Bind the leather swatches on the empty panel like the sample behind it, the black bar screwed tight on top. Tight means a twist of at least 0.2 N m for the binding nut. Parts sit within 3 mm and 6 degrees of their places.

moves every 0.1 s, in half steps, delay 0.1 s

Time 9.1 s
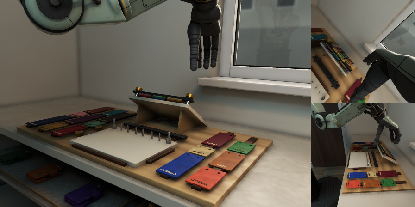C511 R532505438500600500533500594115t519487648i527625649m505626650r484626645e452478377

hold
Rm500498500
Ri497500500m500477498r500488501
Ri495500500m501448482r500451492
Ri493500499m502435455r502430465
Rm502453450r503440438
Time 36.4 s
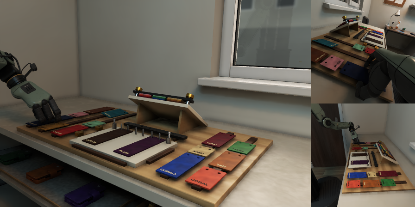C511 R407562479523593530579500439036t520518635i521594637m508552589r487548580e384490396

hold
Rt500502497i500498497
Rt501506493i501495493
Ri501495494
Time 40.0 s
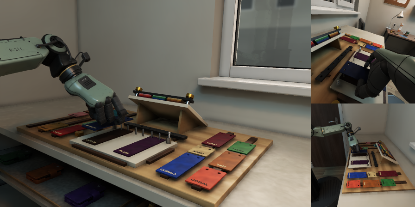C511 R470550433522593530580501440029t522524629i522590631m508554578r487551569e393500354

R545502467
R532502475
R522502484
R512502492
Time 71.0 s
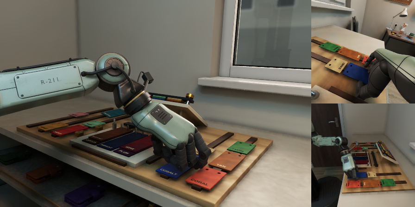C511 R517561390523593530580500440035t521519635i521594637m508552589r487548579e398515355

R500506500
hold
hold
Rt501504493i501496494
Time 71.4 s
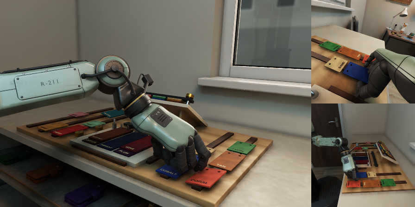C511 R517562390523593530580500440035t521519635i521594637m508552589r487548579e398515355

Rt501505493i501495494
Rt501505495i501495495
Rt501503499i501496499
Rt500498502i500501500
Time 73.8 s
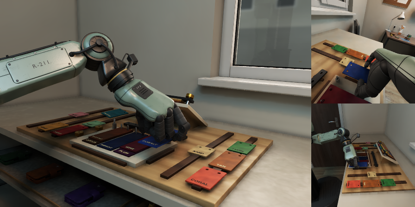C511 R505550403523593529579499439029t522523630i522589630m508553578r487550570e395515354

R428500578
R434500572
R443502562
R452502551
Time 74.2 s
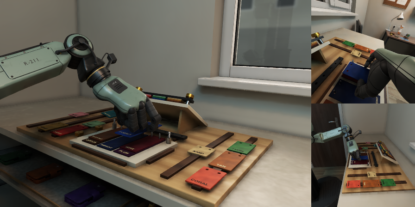C511 R489550419524593529579499439029t522523630i522589630m508553578r487550570e394515354

R464502540500498503500
R475504528
R484504518
R492504509
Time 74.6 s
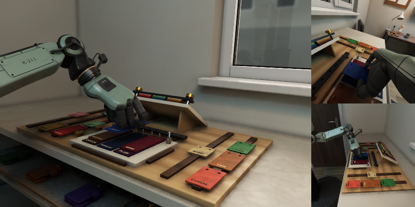C511 R482550427523593529580499440029t522523630i522589630m508553578r487550570e395515356

R496502504
hold
hold
hold
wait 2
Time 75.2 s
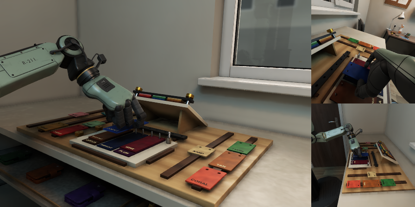C511 R481551428522593529580500440029t522523630i522589630m508553578r487550570e395515356

R500510500
R501520499499498501500
R501518499
R500514500500500500500
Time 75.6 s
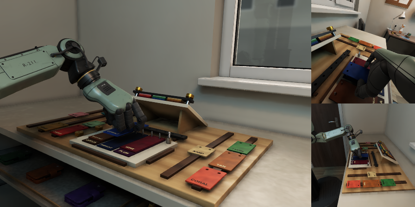C511 R482553428521593529580500440029t522523630i522589630m508553578r487550570e395515356

R500512500
R500512500
R500512500
R500512500
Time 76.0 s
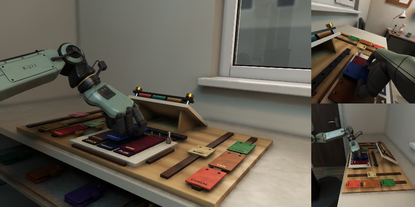C511 R482556428522593529580500440029t522523630i522589630m508553578r487550570e395515355

R500512500
R500512500
hold
hold
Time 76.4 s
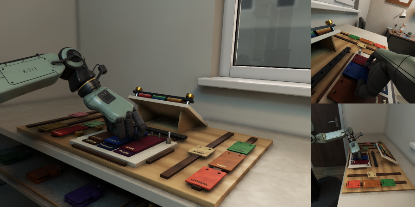C511 R482559428522593529580500440029t522523630i522589630m508553578r487550570e395515355

hold
R499496499t499502500i500498500
R499494499t499500500i500499500
Rt500499501i500501500
Rt499499502i500501501
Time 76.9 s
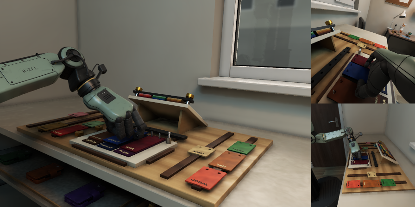C511 R482558428522593529580500440029t521523630i522589630m508553578r487550570e394515355

Rt500498503i500502502
Ri499502504m500499505r500499504
R501496501i499502503m500500507r500499506
R501488501t497498502i499502504m500500507r500499507
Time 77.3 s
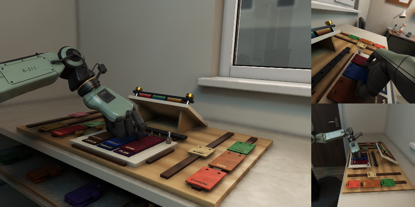C511 R482558428522593529580500440032t521521633i522591633m508552579r487550570e394515355

R501478499m500500506r500499506
R511470494t498498502m500500504
R528466487t501499501m500500503
R550474477r500500501
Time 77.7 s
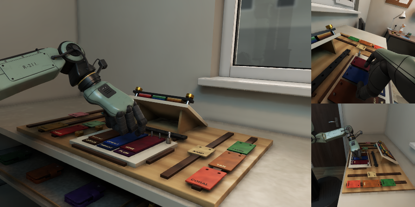C511 R483553427522593529580500440034t518519635i521593637m508552588r487548578e395515356

R569486467
R581494462t501500500
R588498458
R589500456
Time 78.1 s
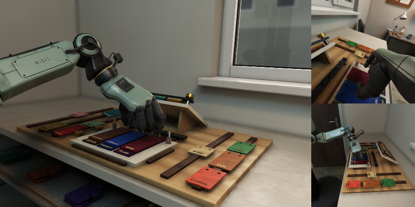C511 R497550421521593529580501440035t520519635i521593637m508552589r487548579e399515359

R589500456500502497500
R592500456
R592500456
R591500458
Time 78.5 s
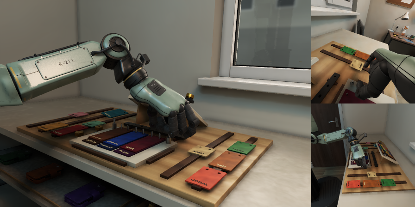C511 R517550411522593529580500440035t521519635i521593637m508552589r487548579e407514362

R588500458501502499500
R583500461
R574504464
R559514472
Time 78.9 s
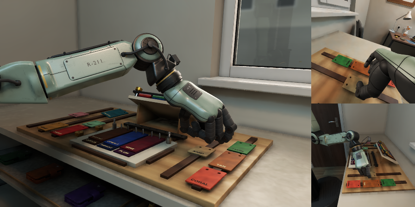C511 R536550402522593530580501440035t521519635i521593637m508552589r487548579e419511365

R541524480
R523526489
R507524495
R500516500
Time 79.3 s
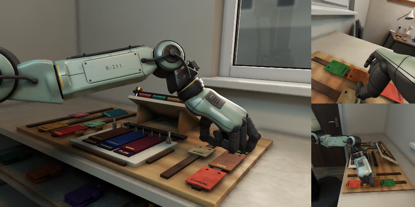C511 R546554397522593530580501440035t521519635i521593637m508552589r487548579e426509365

R499510501
hold
hold
R500500500
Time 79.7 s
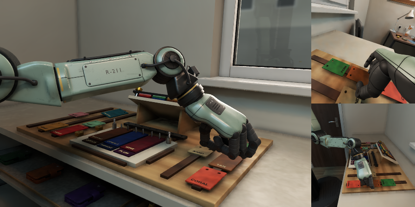C511 R546557397522593530580500440035t521519635i521593637m508552589r487548579e426509365

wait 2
R501512499
R500524497
R500524497
R500516500
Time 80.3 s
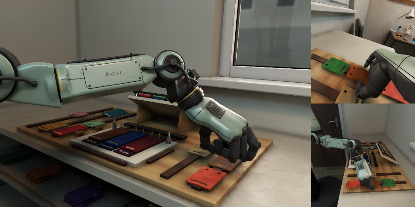C511 R546559397522593530580500440035t521519635i521593637m508552589r487548579e426509365

R500508500
R500504500
hold
hold
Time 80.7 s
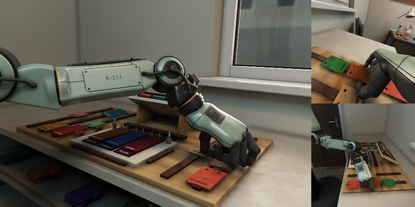C511 R546562397522593530580500440035t521519635i521593637m508552589r487548579e426509365

Rt500502497i500499497
Rt501505493i501495493
Ri501495494
Rt501504496i501496497
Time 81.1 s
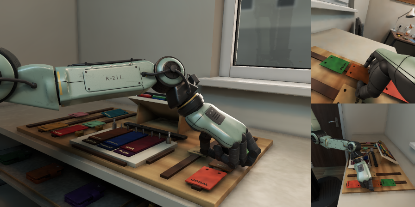C511 R546562397522593530580500440032t521521632i521591633m508552589r487548579e426509365

Rt500501500i500499500
Rt500500502i501497499
Rt500501502i501495498m500500496r500500497
Rr500500496
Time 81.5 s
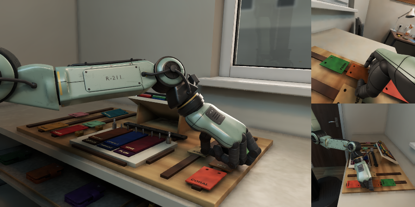C511 R546562397522593530580500440029t522523630i522589631m508552589r487548579e426509365

Rt500504499i500496499m500500496
Ri500497500m500500496r500500497
R500502500m500500496r500500497
R500500500m500500496r500500497
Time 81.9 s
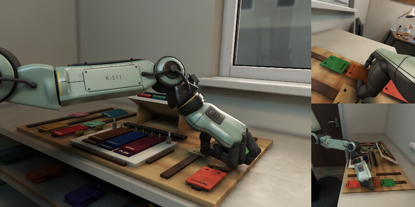C511 R546562397522593530580500440029t522522631i522588630m508552584r487548575e426509365

R500494500m500500496r500501497
R499484501
R496468502m500501498r500501498
R492458503
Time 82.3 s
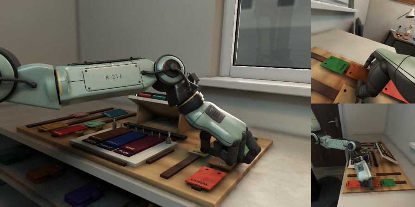C511 R546560397522593530580500440029t522522631i522588631m508552579r487549571e426509365

R474454514m500501499r500501498
R452458527
R429474541
R412492551
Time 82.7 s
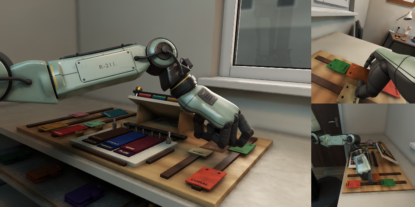C511 R540551400523593530580500439029t522522631i522588631m508554578r487550569e422510365

R407500554
R407500554
R407502554
R405502553
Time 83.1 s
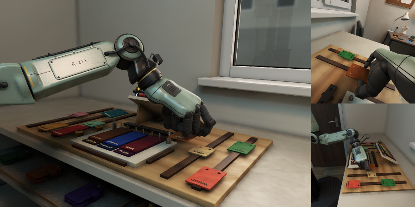C511 R521549411523593530579500439029t522522631i522588631m508554578r487551569e410513364

R404502554
R404502554
R407502554
R408502552
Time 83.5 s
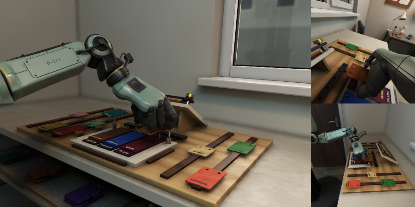C511 R500549423523593529579499439029t522522631i522588631m508554578r487551569e401515361

R412502551
R422502546
R434500538
R448502532
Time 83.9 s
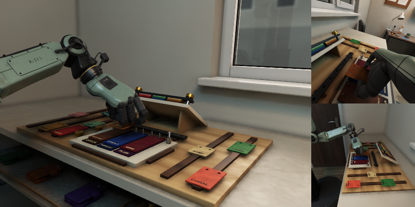C511 R481550434523593529579499439029t522522631i522588631m508554578r487551569e397515360

R462502522
R473502516
R485502511
R495504506
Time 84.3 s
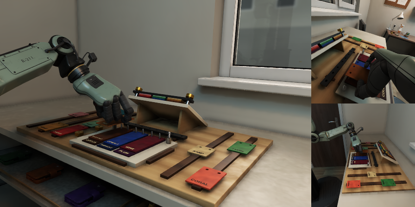C511 R472550439523593530579500439029t522522631i522588631m508554578r487551569e396515361

hold
hold
R499500499
hold
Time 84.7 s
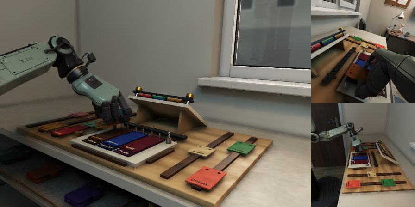C511 R471550440522593530580500439029t522522631i522588631m508554578r487551569e397515361

hold
hold
R503510500499500501500
R501518499
R501518499
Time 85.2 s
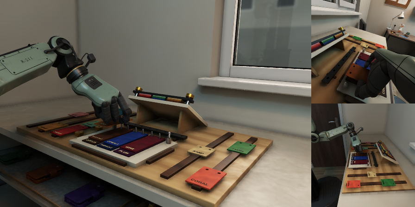C511 R471551439522593529580500440029t522522631i522588631m508554578r487551569e397515361

R500514500500498500500
R500510500
R500510500
R500512500
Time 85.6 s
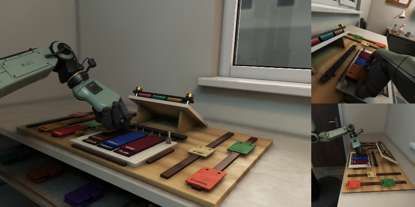C511 R471555439521593529580500440029t522522631i522588631m508554578r487551569e396515360

R500512500
R500512500
R500510500
R500506500
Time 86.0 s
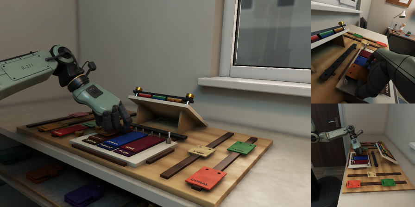C511 R471557439521593529580500440029t522522631i522588631m508554578r487551569e396515360

hold
hold
hold
R500496500t500502500i500498500
R500494500t501500500i500499500
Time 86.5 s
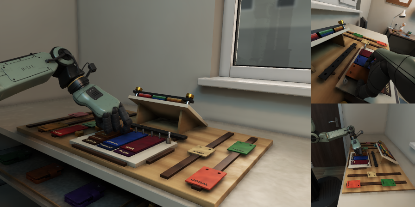C511 R471558439521593529580500440029t522522631i522588631m508554578r487551569e396515360

R500494500t500499501i500501500
Rt499499502
Rt499498503i500502500
Rt498498503i499504504m500499505r500499504
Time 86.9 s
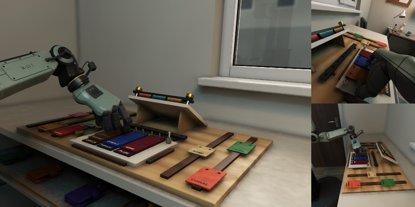C511 R471557439521593529580501440031t521521632i522589631m508554578r487551569e396515360

Rt500499500i499502502m500499508r500499507
R499490499t499499502i499503505m500499509
R496478502m500500506r500499506
R483468504m500500504r500499504
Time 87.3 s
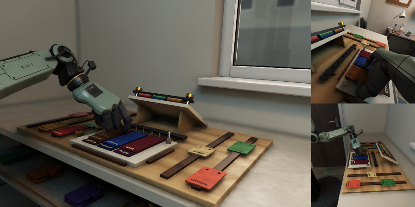C511 R471556439521593529580500440034t520519635i521593635m508552586r487549576e396515360

R467466511
R444476518
R424490523r500500501
R410498527500500500500
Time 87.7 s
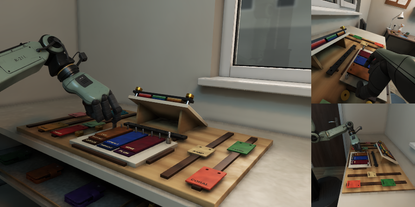C511 R461550442522593530580500440035t520519636i521594637m508552589r487548579e396515360

R403500529
R408502528
R417506525
R435516520501500501500
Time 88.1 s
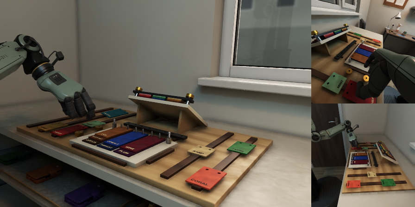C511 R441550448523593530580500440035t520519636i521593637m508552589r487548580e394515362

R453524514
R472526507
R490526502499500501500
R499518501
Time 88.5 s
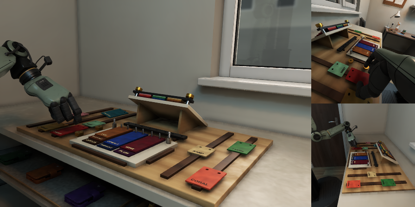C511 R432554451523593530580500440035t520519636i521593637m508552589r487548580e393515364

R500510500
hold
hold
hold
hold
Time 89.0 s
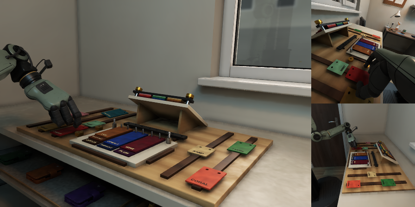C511 R432556451523593530580500440035t520519636i521593637m508552589r487548580e393515364

hold
R501512501
R503524503
R503524503
R501516501
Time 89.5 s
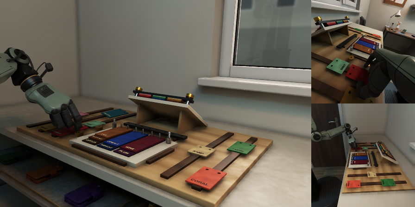C511 R433560451523593530580500440034t520519636i521593637m508552589r487548580e393515364

R501512499
Ri499504501
R501508499501500501500t501501497i500502498
Rt502504493i500498495
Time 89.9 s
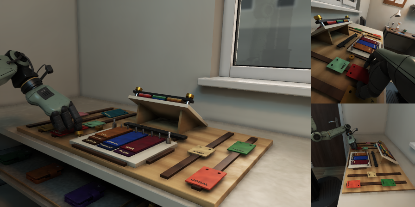C511 R433561451523593530580499440033t520519636i522590636m508552589r487548580e393515364

Rt502505493
Rt501504496i500497497
Rt500501500i500502500
R499502499t499500502i500499500r500500499
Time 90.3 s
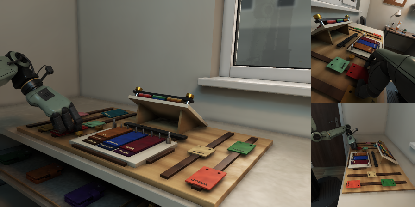C511 R433562451523593530580500440028t522523629i522589631m508552589r487548580e393515364

Rt499502502i500497500m500500496r500500496
Rt500502501
Rt501504498i501496499m500500496r500500496
Rt501504497m500500496r500500497
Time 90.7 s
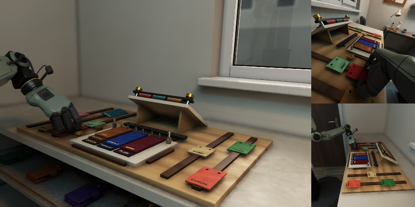C511 R433562451523593530580500440028t521523631i522589631m508552586r487548576e393515364

Rm500500496r500500497
Rm500500496r500500497
Rm500500496r500501497
hold
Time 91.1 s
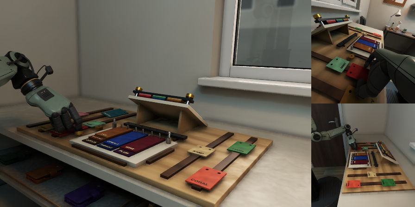C511 R433562451523593530580500440029t522523630i523589631m508552581r487549572e393515364

R500494500
R500486500m500501499r500501498
R503472500
R507460498
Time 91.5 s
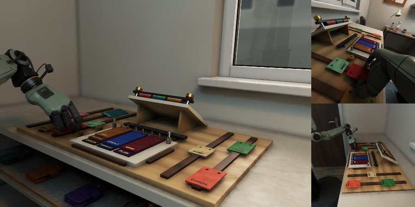C511 R433560451523593530580500440029t522523630i523589631m508553578r487550570e393515364

R523452489
R544454477
R567472466
R584490459
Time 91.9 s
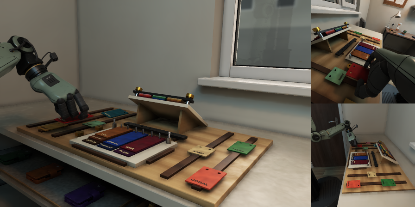C511 R440550448522593530580501440029t522523630i523589631m508553578r487550569e393515362

R591498458
R592500456
R591502455
R591500455
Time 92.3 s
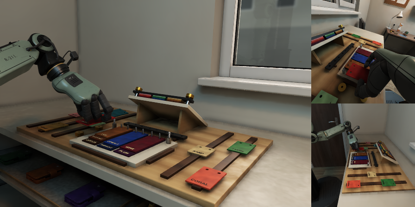C511 R460549438521593530580501440029t522523630i523589631m508553578r487550569e394515357

R591500455
R589500456
R584502459
R577500464
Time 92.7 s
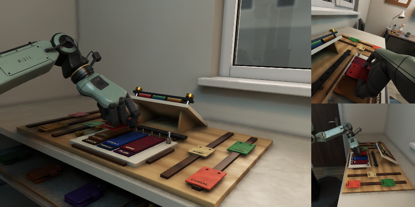C511 R479549428522593530580501440029t522523630i523589631m508553578r487550569e394515355

R565500469
R552502474
R537502482
R525502490
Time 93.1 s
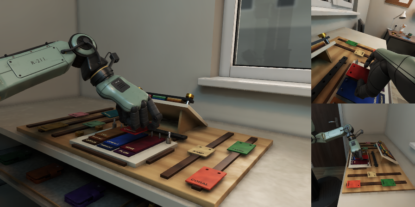C511 R493550422522593530580501440029t522523630i523589631m508553578r487550569e397515357

R514504493499500499500
R505504497
hold
hold
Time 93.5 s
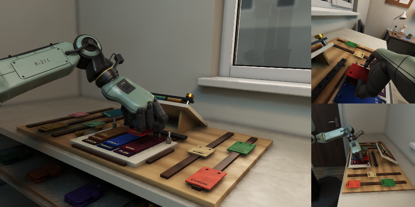C511 R495550421522593530580500440029t522523630i523589631m508553578r487550569e397515358

R500500500
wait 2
R501510501497502497500
R500520503494502498500
R500518503
